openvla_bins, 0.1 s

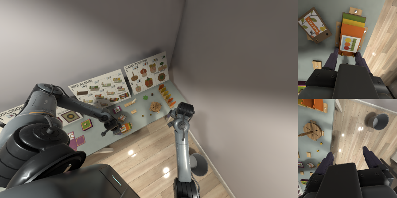R 183 148 705, 0 44 90, 79 55 -27, 94. L -254 267 868, 2 48 88, 46 78 -44, 55. Base. Camera 924, 0 -44 -90

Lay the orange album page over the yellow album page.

128 128 128 128 128 128 255 128 128 128 128 128 127 180 128 128 128
